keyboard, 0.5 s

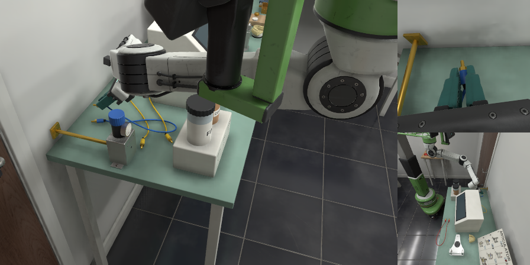R -284 700 911, -71 70 7, 10 0 99, 13. Base. Camera 1644, 3 67 74, 100 -4 0

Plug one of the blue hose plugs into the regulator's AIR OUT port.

> x12
